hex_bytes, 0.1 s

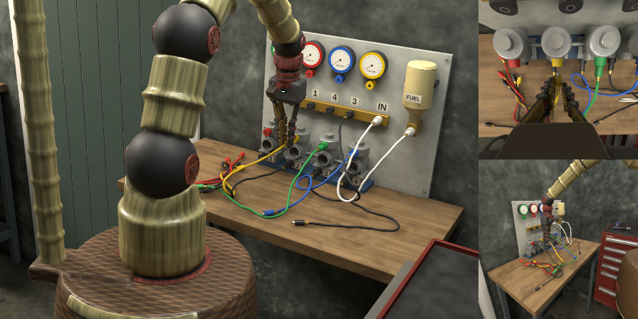R 149 617 1588, 4 100 6, 85 0 -52, 13. Base. Camera 746, 1 39 92, 100 -3 0

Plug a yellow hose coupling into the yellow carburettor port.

81C803803800800800FFA800800800
